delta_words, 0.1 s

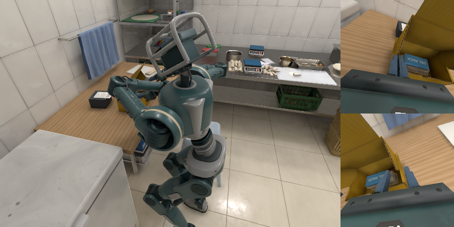R -152 610 1235, -85 46 26, 34 10 93, 40. L -212 623 1024, -86 45 25, 25 -7 97, 3. Base. Camera 753, -1 59 81, 100 2 0

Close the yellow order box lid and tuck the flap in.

R right 2 up 36 away 19 tipnear 9 cw 1 tipright 3 L left 2 up 25 near 14 tipaway 2 cw 2 tipright 4 close 2 B500500500
